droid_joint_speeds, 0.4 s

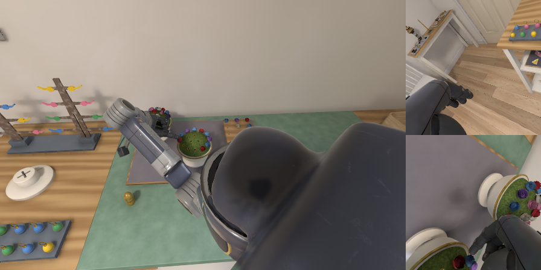R joints 32 40 -22 83 -30 -110 -32, 431 -480 133, -64 -56 -52, 76 -36 -55, 13, tips 15 27 124, 15 67 125, 6 43 74, -10 41 66, -21 39 59. L joints 83 72 -46 100 73 -98 3, 422 443 294, 0 0 -100, -100 0 0, 96, tips 15 12 123, 21 -106 124, 4 -106 125, -13 -107 122, -28 -104 102. Torso joints 531. Base. Head -60 43. Camera 74 -71 638, 36 -63 -68, -87 -50 0

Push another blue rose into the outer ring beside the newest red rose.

[0.38, 0.11, 0.37, 0.10, 0.37, 0.30, -0.23, 0.83, 0.000, -0.008, 0.000, 0.000, 0.007, 0.000, 0.000, 0.000, 0.000, 0.000, 0.000, 0.000, 0.000, 0.000, 0.000, 0.00, 0.00, 0.00, 0.00, 0.00, 0.00, 0.00, 0.00, 0.000, 0.000, 0.000, 0.000, 0.000, 0.000, 0.000, 0.000, 0.000, 0.000, 0.000, 0.000, 0.000, 0.000, 0.000, 0.000, 0.000, 0.000, 0.000, 0.00, 0.00]
